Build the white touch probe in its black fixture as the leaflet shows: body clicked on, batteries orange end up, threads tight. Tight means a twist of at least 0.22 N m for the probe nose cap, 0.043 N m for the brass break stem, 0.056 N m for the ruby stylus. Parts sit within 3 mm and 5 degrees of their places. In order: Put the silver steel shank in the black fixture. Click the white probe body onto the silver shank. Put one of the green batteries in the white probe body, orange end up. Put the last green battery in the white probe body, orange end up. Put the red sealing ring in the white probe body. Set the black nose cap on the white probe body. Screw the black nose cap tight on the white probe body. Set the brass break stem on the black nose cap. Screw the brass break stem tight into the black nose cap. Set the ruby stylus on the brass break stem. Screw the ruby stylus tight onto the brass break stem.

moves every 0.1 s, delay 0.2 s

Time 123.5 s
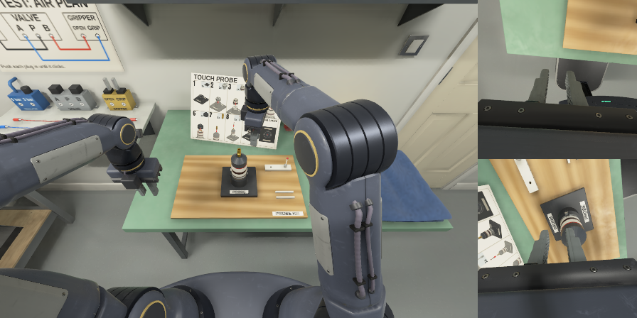C548 R518615372500600500483500401024e534543296 L438626329500600500600500501025e424535259 E500549

R529521509500447501500
R529520509500446500500
R528521508500447500500
R528521509500446500500
R529522509501445500500
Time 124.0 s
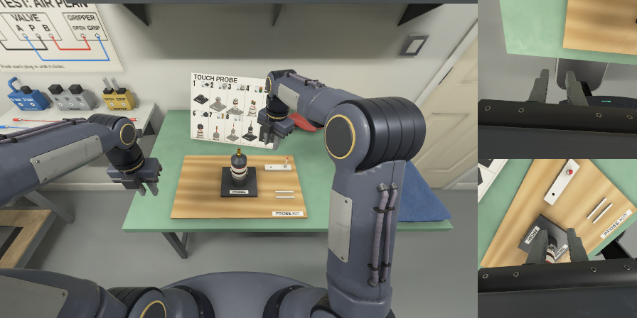C548 R533627378500600500574500432028e547545303 L438626329500600500600500501025e424535259 E500549

R528522509501447500500
R527523508500453500500
R526524508500459500500
R519521506500475500500
R511515503500490500500
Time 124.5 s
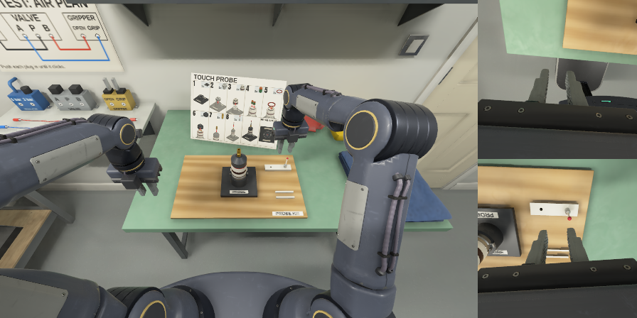C548 R548639383500600499598500519028e560551310 L438626329500600500600500501025e424535259 E500549

R504507501
R502502499
hold
hold
R500507499
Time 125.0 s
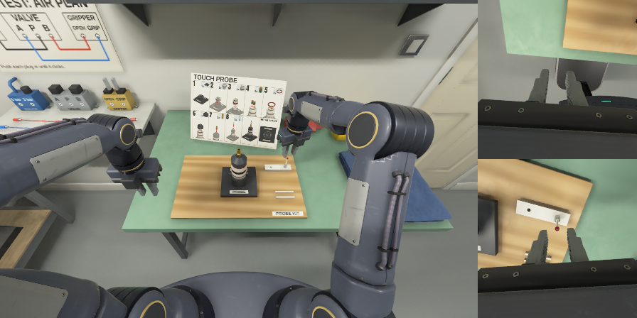C548 R552645384500600499594500535028e563554314 L438626329500600500600500501025e424535259 E500549

R500516499
R500523499
R500526498
R500527498501500500500e495509509
R500526499
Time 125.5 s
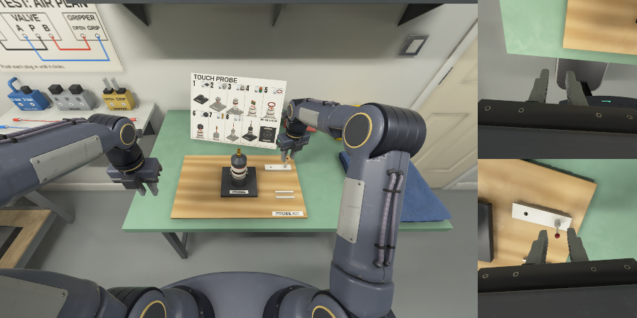C548 R552653384500600499594500534028e563556316 L438626329500600500600500501025e424535259 E500549

R500519499
R501512499
R501505499
R500501499
hold
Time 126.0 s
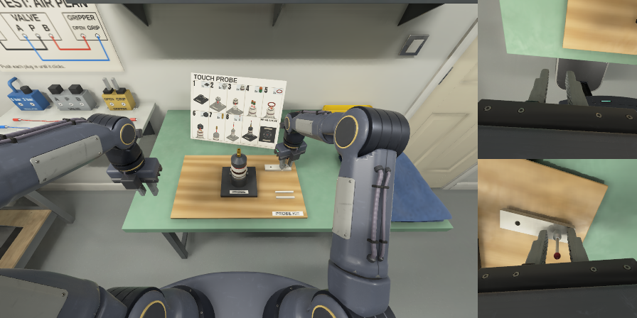C548 R552664384500600500594500534028e562561319 L438625329500600500600500501025e424535259 E500549

R500499499500500500472
hold
hold
hold
hold
hold
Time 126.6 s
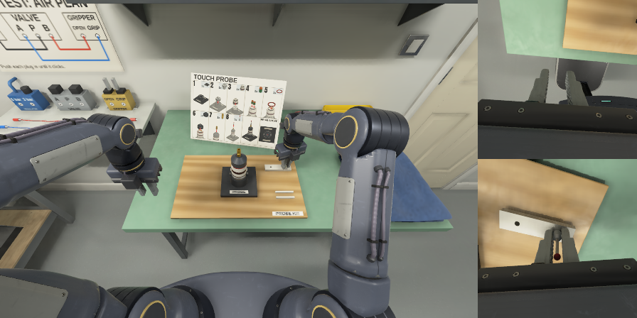C548 R552664384500600500594500534011e562561320 L438625329500600500600500501025e424535259 E500549

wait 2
R499490499
R498479498500498500500
R492470496500487500500
R486467494500473500500
R482469493500462500500
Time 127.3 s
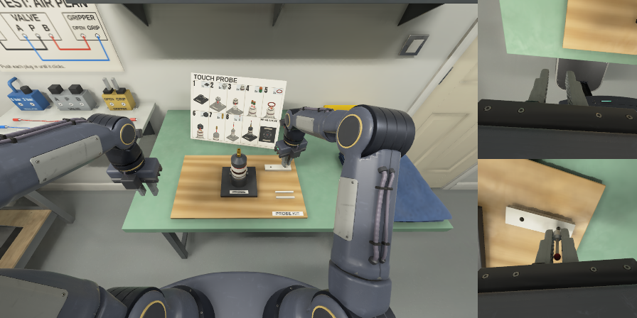C548 R551658384500600500593500538010e562559318 L438625329500600500600500501025e424535259 E500549

R481473492500455500500
R480475492500451500500
R479476492500451500500
R478478492500452500500
R478478491500451500500
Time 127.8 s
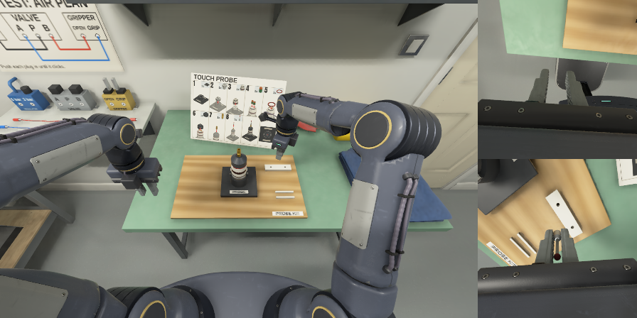C548 R541643380500600500539500592010e564553312 L438625329500600500600500501025e424535259 E500549

R478478491500450500500
R478478491500451500500
R477478491500451500500
R478478491500452500500
R477478491500451500500
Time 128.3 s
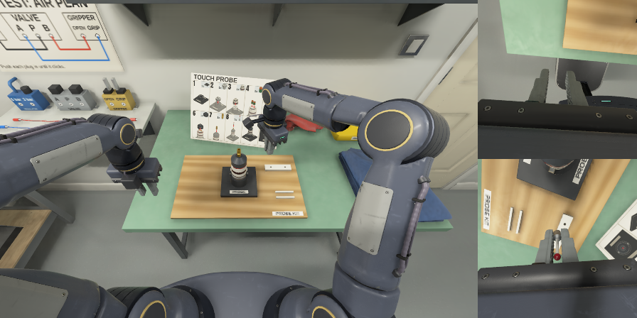C548 R529631376500600500450500587010e565551310 L438625329500600500600500501025e424535259 E500549

R478478491500451500500
R477478491499450500500
R477479491499451500500
R476481491500451500500
R475482490500452501500
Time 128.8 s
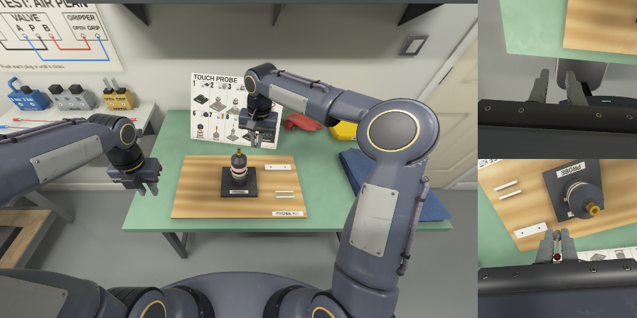C548 R516619372501600500401501513010e564551310 L438625329500600500600500501025e424535259 E500549

R475489489500463501500
R477498490500476500500
R486505494500488500500
R494507497
R500504499
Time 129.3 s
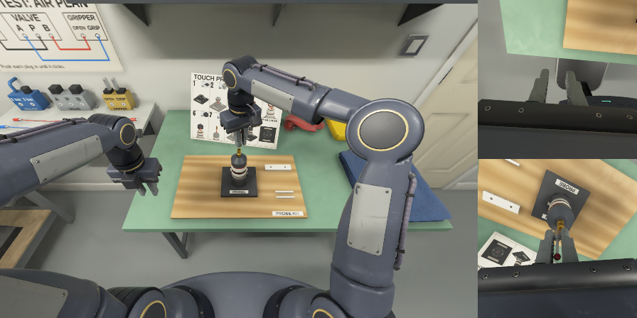C548 R503614367500600500414500448010e560553312 L438625329500600500600500501025e424535259 E500549

hold
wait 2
R501500499500500500506
R502501500
R502502500
R501502499
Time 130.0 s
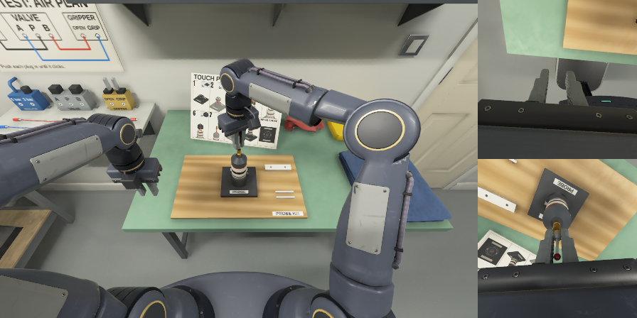C548 R503616367500600500415500447010e560553313 L438626329500600500600500501025e424535259 E500549

R500503499
R500503499
R501502499
hold
hold
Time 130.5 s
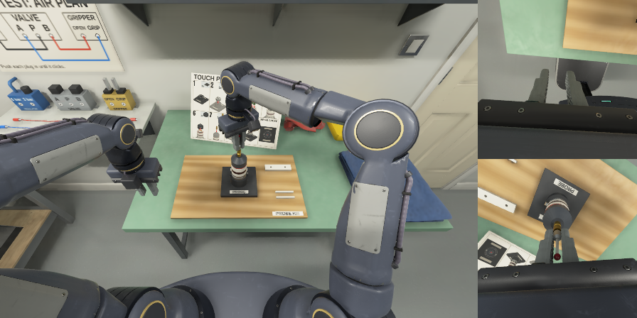C548 R503618367500600500415500447011e560554314 L438626329500600500600500501025e424535259 E500549

R501501500500524500500
R501501499500547500500
R501501499500556500500
R500501499500556500500
R500501499500558500500
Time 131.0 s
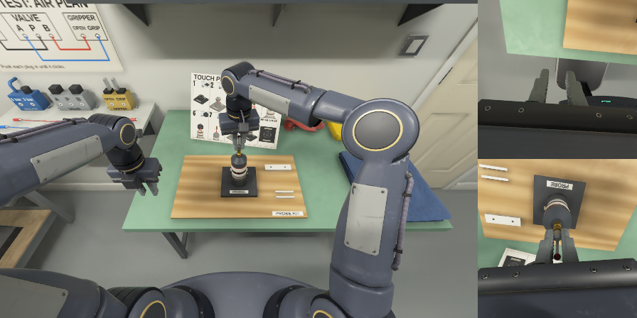C548 R503618367500600500401500488011e559553312 L438626329500600500600500501025e424535259 E500549

R500501499500556500500
R500500499500557500500
R500500499500557500500
R500500499500558500500
R500500500500558500500
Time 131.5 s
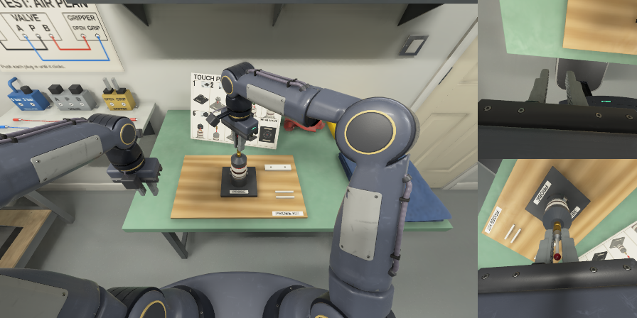C548 R503618367500600500439500580011e554549309 L438626329500600500600500501025e424535259 E500549

R500500500500556500500
R500500500501555500500
R500500499501556500500
R500500499501556500500
R500500500500556500500
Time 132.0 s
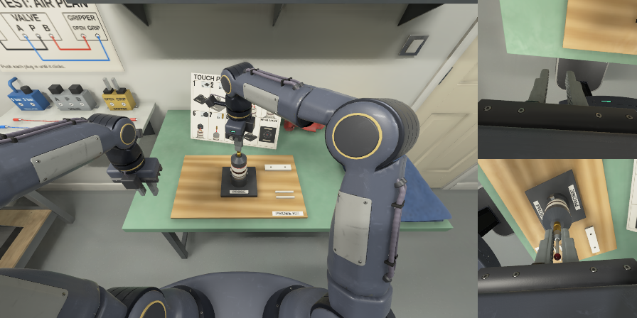C548 R503618367500600500540500592011e549546305 L438625329500600500600500501025e424535259 E500549

R500500500500557501500
R500500500501556500500
R501500499501557500500
R501500500501555500500
R501500500501556500500
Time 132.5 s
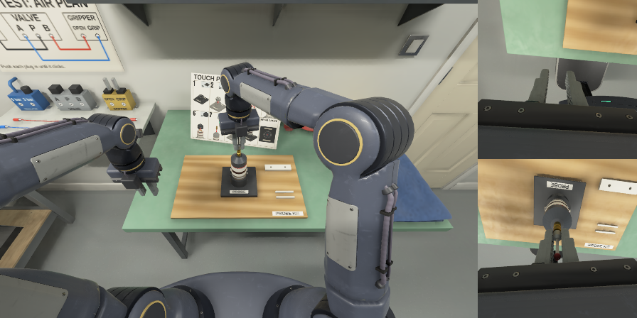C548 R503618367500600500599500511011e543545302 L438626329500600500600500501025e424535259 E500549

R501500500500557500500
R501500499500555500500
R501500499501555500500
R501500499501557500500
R501500499500556500500
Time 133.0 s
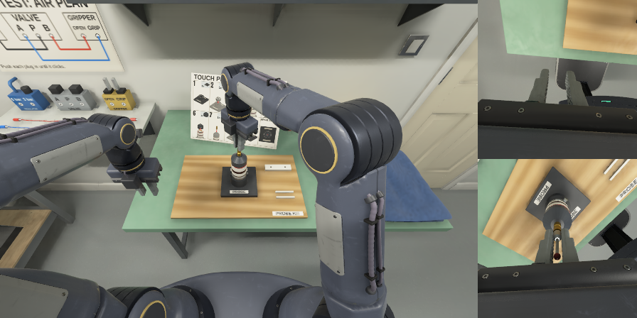C548 R503618367500600500560499420011e537544298 L438626329500600500600500501025e424535259 E500549

R501500499500555500500
R501500499501556500500e482502493
R501500499501556500500
R501500499500557500500
R501500500500552500500
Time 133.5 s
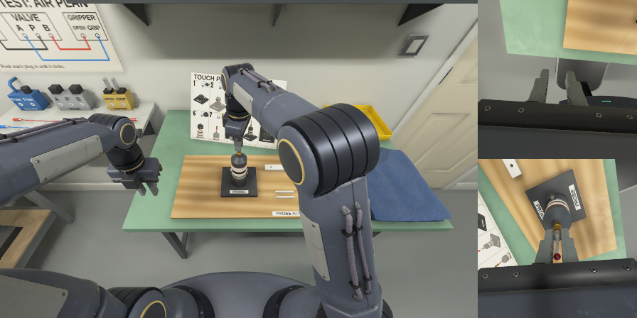C548 R503618367500600500460500408011e529544295 L438625329500600500600500501025e424535259 E500549

R501500499500532500500
R501500499501511500500
hold
R501500499500500500500
hold
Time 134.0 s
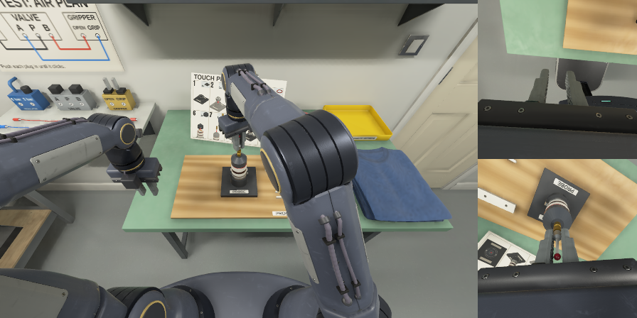C548 R503618367500600500415500448011e523545293 L438625329500600500600500501025e424535259 E500549

hold
R501500499500500500514
R501500499500500500510
hold
hold
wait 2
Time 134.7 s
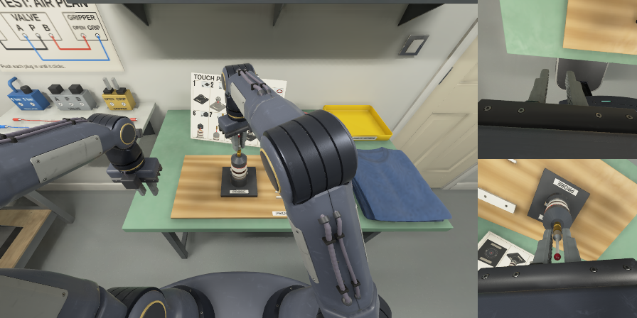C548 R503618367500600499415500448021e523545293 L438625329500600500600500501025e424535259 E500549

R501499499500496500500
R501499499500475500500
R501499499500453500500
R501499499500442501500
R501499499500441501500
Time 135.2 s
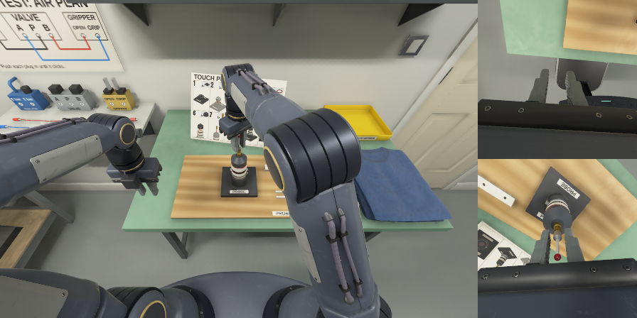C548 R503618367501600499431500428021e524545293 L438625329500600500600500501025e424535259 E500549

R501500499501441500500
R501499499501441500500
R501499498500440500500
R501499499499440500500
R501500499499440500500
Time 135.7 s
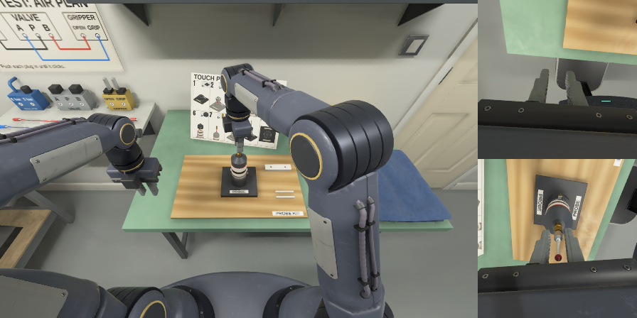C548 R503618367500600501534500406021e533543296 L438625329500600500600500501025e424535259 E500549

R501500499500439500500
R501499498500441500500
R501499498500440500500
R501499499500440500500
R501499499500440500500
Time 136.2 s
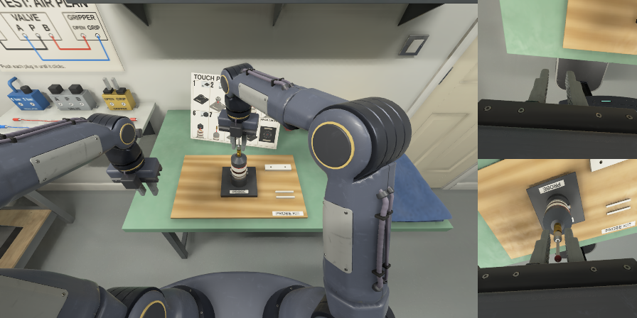C548 R503618367500600500600500490021e541544300 L438625329500600500600500501025e424535259 E500549

R501499499500440500500
R501500499500440500500
R500500499500440500500
R500500499500439500500
R501499499500440500500
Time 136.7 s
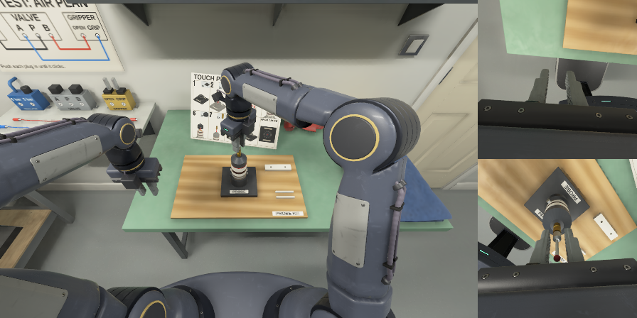C548 R503618367500600500552500585021e548546304 L438625329500600500600500501025e424535259 E500549

R501499498500440500500
R501500498500440500500
R501500499500440500500
R501499499500440500500
R500499499500441500500
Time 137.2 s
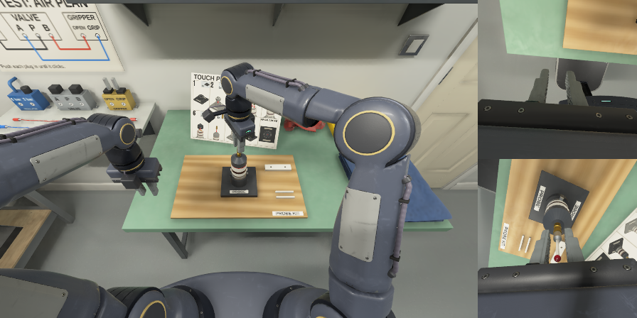C548 R503618367500600500445500584021e553548308 L438625329500600500600500501025e424535259 E500549

R500499499500440500500
R501499499500440500500
R501500499500440500500
R500500499500445501496
R500499498500465500500
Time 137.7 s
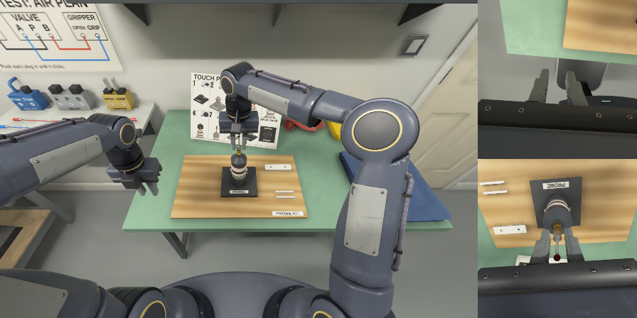C548 R503618367500600500401500487021e558552312 L438625329500600500600500501025e424535259 E500549

R501499498500487500500
hold
hold
R501500500500500500496
hold
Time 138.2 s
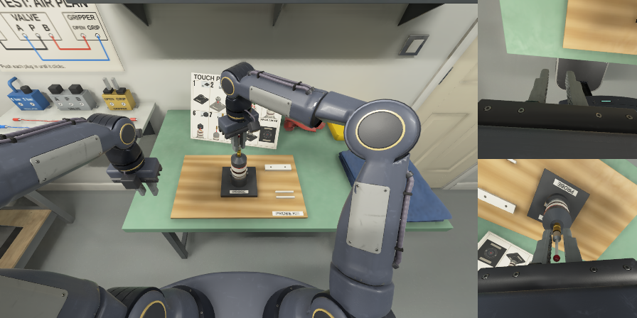C548 R503618367500600500415500447017e560554314 L438625329500600500600500501025e424535259 E500549

R501499499500500500497
hold
R501499498500501500497
hold
R500499499500500500500
hold
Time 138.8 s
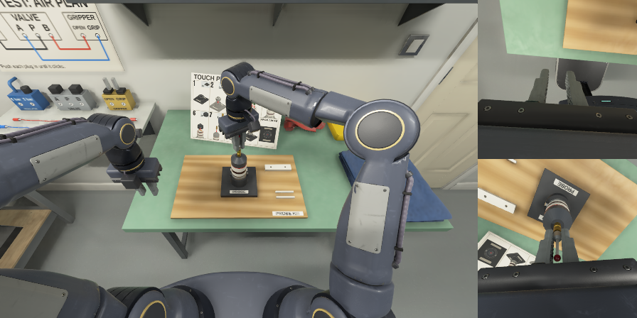C548 R503618367500600500415500448011e560554314 L438625329500600500600500501025e424535259 E500549

hold
R501499498500523500500
R501499498500546500500
R500499498500555500500
R501499499500555500500
R501499499500556500500
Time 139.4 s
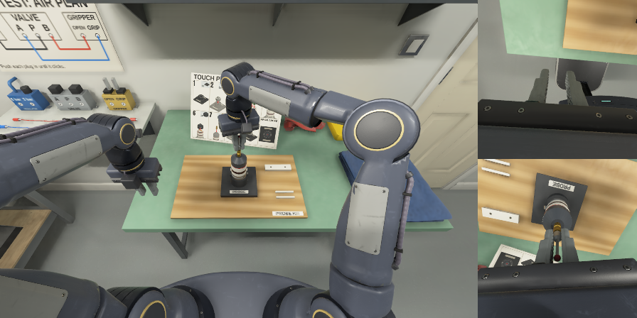C548 R503618367500600500402500479011e559553312 L438625329500600500600500501025e424535259 E500549

R500499498500556500500
R500499498500556500500
R500499499500555500500
R500499499500556500500
R501499499500555500500
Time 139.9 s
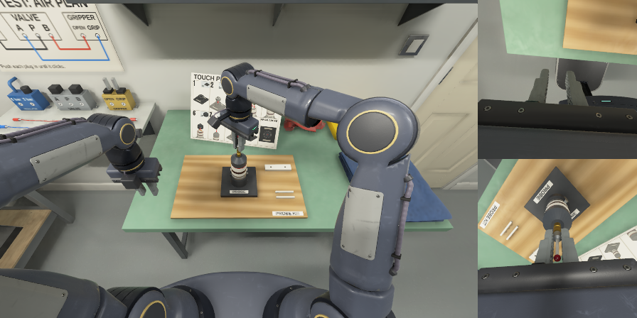C548 R503618367500600500433500574011e555549308 L438625329500600500600500501025e424535259 E500549

R501499499500556500500
R500499499500556500500
R500499499500557500500
R500499499500557500500
R500499499500556500500
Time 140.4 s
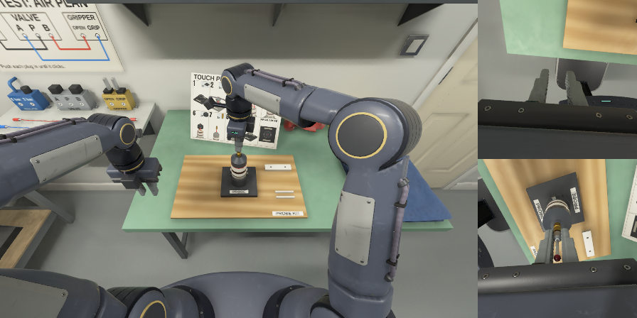C548 R503618367500600500530500595011e550546305 L438625329500600500600500501025e424535259 E500549

R501499499500555500500
R501500499500556500500
R501500499500556500500
R501499499500556500500
R500499499500556500500e484498493
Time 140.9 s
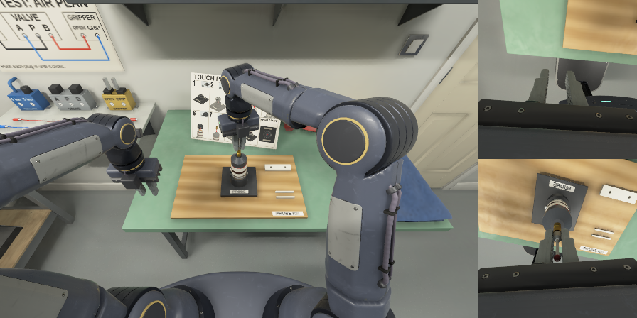C548 R503618367500600500598500521011e544544301 L438625329500600500600500501025e424535259 E500549

R500500499500556500500
R501500499500556500500
R501500499500556500500
R501500499500556500500
R501500499500556500500
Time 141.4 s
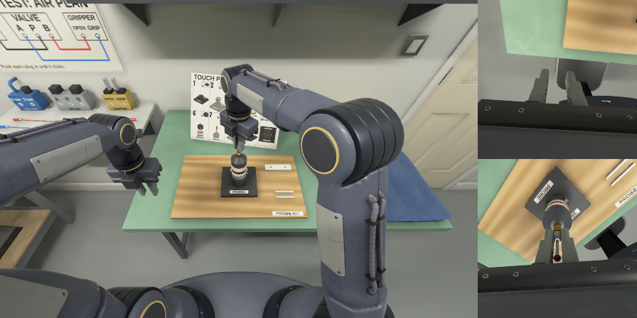C548 R503618367500600500567500426011e536543298 L438626329500600500600500501025e424535259 E500549

R501500499500556500500
R501500499500555500500
R501500499500557500500
R501500499500556500500
R501500499500552500500
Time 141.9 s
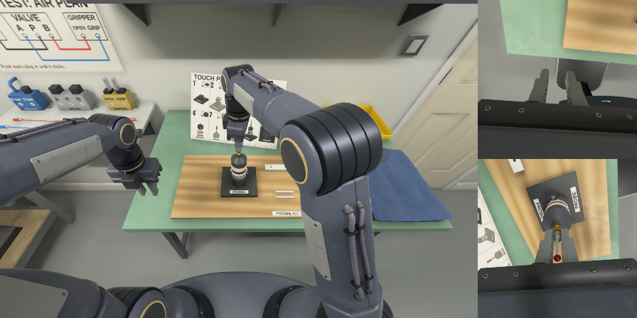C548 R503618367500600500470500405011e529544295 L438626329500600500600500501025e424535259 E500549

R501500499500532500500
R501500499500512500500
hold
hold
R501500499500500500510
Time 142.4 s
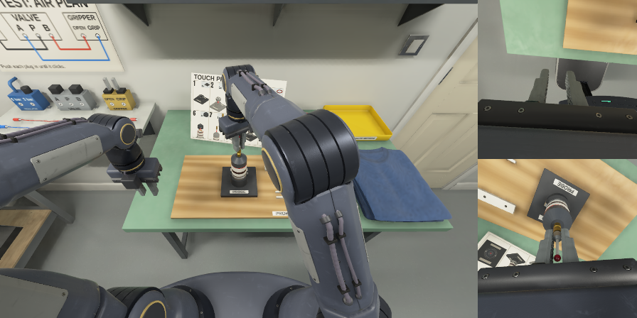C548 R503618367500600499415500448011e524545293 L438626329500600500600500501025e424535259 E500549

hold
hold
hold
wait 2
R501499498501486500500
R501499498501462500500
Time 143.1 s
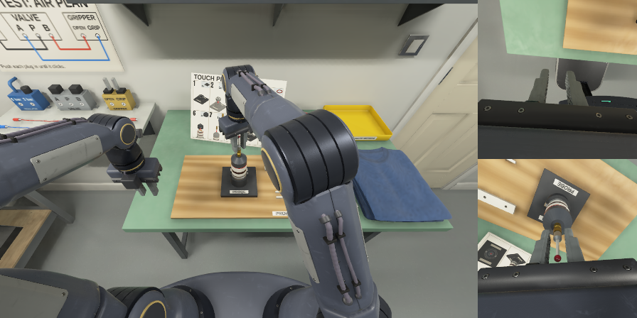C548 R503618367500600499415500448021e524545293 L438626329500600500600500501025e424535259 E500549

R501499499500446500500
R501498500500441500500
R501499499500440500500
R501499498500440500500
R501499499500441500500
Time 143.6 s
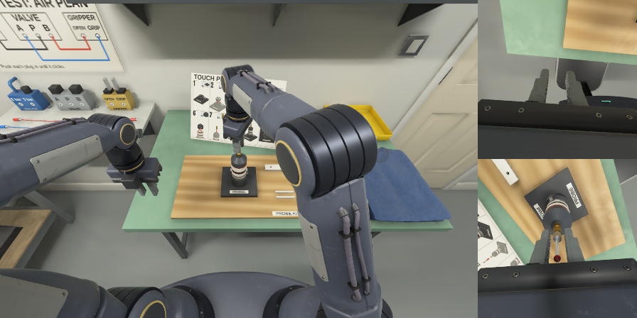C548 R503618367500600500468500405021e529544295 L438626329500600500600500501025e424535259 E500549

R501499500500441500500
R501499499500440500500
R500499498499441500500
R500499499499441500500
R501499499500440501500
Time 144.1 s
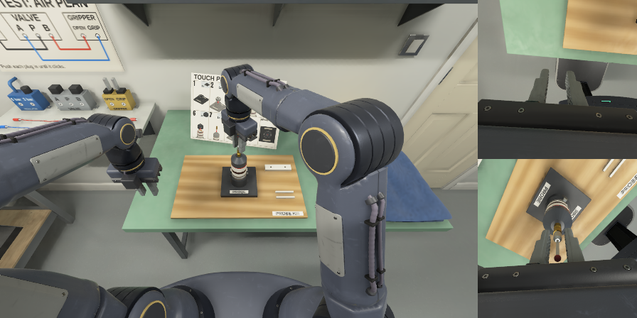C548 R503618367501600501572500431021e538543298 L438626329500600500600500501025e424535259 E500549

R501499499500439501500
R501499499500440500500
R501500499500441500500
R501500499500440500500
R501499499500441500500
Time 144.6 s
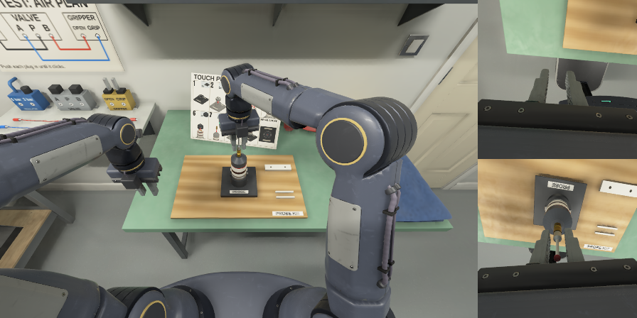C548 R503618367500600500594500534021e545545302 L438625329500600500600500501025e424535259 E500549

R500499499500440500500
R500500498500439500500
R501500498500439500500
R501499499500439500500
R501499499500440500500
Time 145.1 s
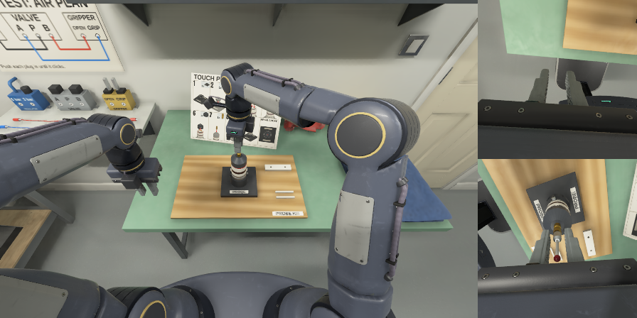C548 R503618367500600500511500599021e551547306 L438626329500600500600500501025e424535259 E500549

R500499499500440501500
R500499499500440501500
R501499499500441500500
R501500499501440500500
R501500499500440500500
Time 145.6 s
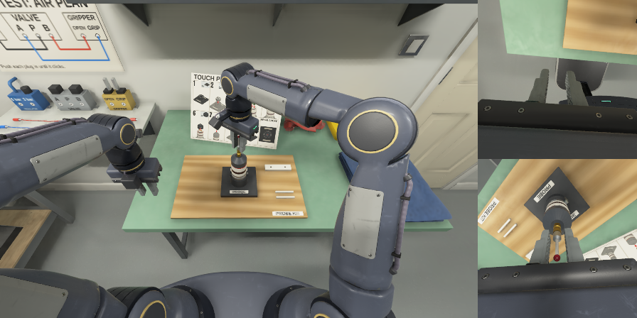C548 R503618367500600499415500552021e556550310 L438626329500600500600500501025e424535259 E500549

R501499499500440500500
R500499499500454500496
R501499498500476500500
hold
hold
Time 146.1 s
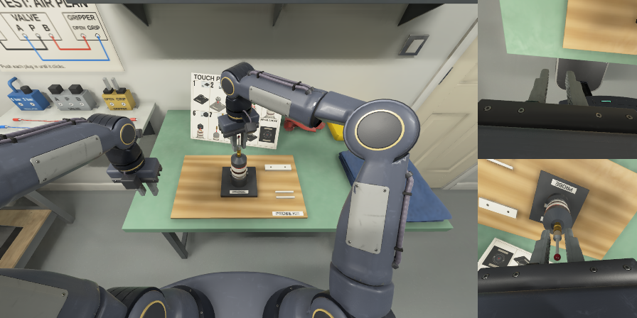C548 R503618367501600500412500453021e560554314 L438626329500600500600500501025e424535259 E500549

R500500499500501501496
hold
R501499499500500500497
R501499499
R500499499500500500497
